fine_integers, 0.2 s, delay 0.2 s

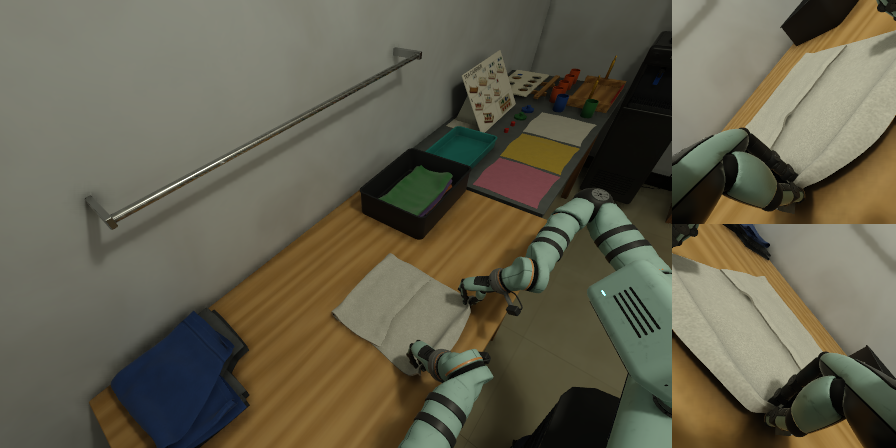R 523 -119 815, 7 1 -100, 98 17 7, 0, tips 12 29 105, 18 42 105, 2 41 105. L 526 119 818, 7 -1 -100, -98 17 -7, 1, tips 13 -28 106, 18 -41 105, 3 -42 106. Base. Camera 378 482 1644, 54 -50 -68, -74 -67 -9
52276,-11938,81541,19876,23725,844,0,1165,2896,10526,1767,4162,10533,157,4141,10454,52572,11878,81761,-19952,23700,-856,77,1285,-2844,10576,1776,-4146,10529,293,-4216,10571,0,0,0

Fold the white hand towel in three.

55307,-12029,86010,19973,23816,619,0,1675,6386,8744,1506,2043,9396,440,3332,9989,55396,11843,85909,-20017,23788,-560,0,1684,-6457,8777,1501,-1943,9330,421,-3105,9958,-7,1,0
